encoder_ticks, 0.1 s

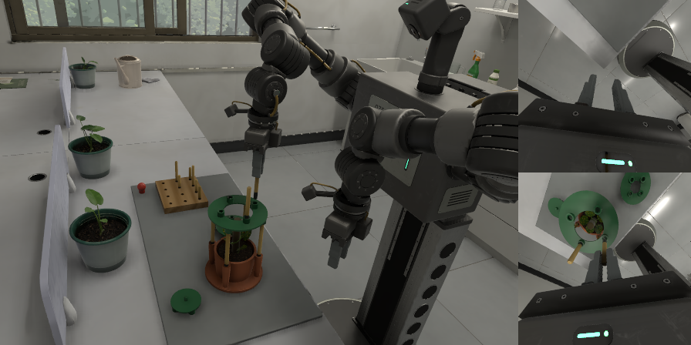R joints 126 7 -108 102 -69 32 45, 473 -52 327, 0 0 -100, -64 -77 0, 9. L joints 123 30 -114 135 -65 16 133, 390 201 247, 0 0 -100, -87 -50 0, 30. Torso joints 703. Base. Camera 814 666 773, -38 -78 -49, -92 39 8
3483,2132,818,3213,1262,2413,2562,9,3448,2386,754,3589,1304,2226,3564,30,703,0,0,2048

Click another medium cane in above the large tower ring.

3480,2132,818,3215,1263,2410,2564,0,3448,2387,754,3590,1304,2226,3564,30,703,0,0,2048
